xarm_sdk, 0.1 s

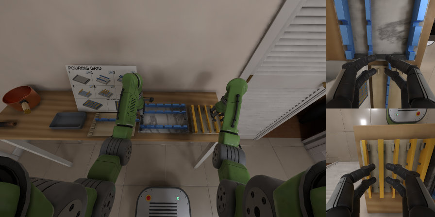R 528 -324 68, 1 0 -100, 0 100 0, 22, tips 18 -19 146, 18 19 146, -18 19 146, -18 -19 147. L 561 146 66, 1 0 -100, -100 1 -1, 19, tips 19 17 146, 18 -18 146, -18 -18 146, -18 17 146. Base. Camera 108 0 720, 60 1 -80, 1 -100 0
right.set_servo_cartesian([528.5, -324.1, 67.9, -179.8, 0.3, -180.0])
right.set_gripper_position(146)
right.move_thumb(18.4, -18.9, 146.4)
right.move_index(18.4, 18.8, 146.5)
right.move_middle(-18.4, 18.8, 146.5)
right.move_ring(-18.4, -18.7, 146.5)
left.set_servo_cartesian([561.2, 145.9, 65.7, -179.7, -0.2, -90.7])
left.set_gripper_position(126)
left.move_thumb(18.5, 17.0, 146.2)
left.move_index(18.4, -17.7, 146.4)
left.move_middle(-18.4, -17.7, 146.1)
left.move_ring(-18.4, 17.3, 146.4)
base.move(0.0, 0.0, 0.0)

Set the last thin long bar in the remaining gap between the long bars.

right.set_servo_cartesian([528.6, -324.3, 67.7, -179.8, 0.3, -180.0])
right.set_gripper_position(150)
right.move_thumb(18.4, -19.5, 146.6)
right.move_index(18.4, 19.0, 146.3)
right.move_middle(-18.4, 19.0, 146.3)
right.move_ring(-18.4, -18.8, 146.3)
left.set_servo_cartesian([551.7, 199.3, 65.0, -179.8, -0.2, -90.2])
left.set_gripper_position(127)
left.move_thumb(18.5, 17.9, 145.9)
left.move_index(18.4, -17.9, 146.4)
left.move_middle(-18.4, -17.5, 146.6)
left.move_ring(-18.4, 17.2, 146.1)
base.move(-0.2, 0.0, 0.0)
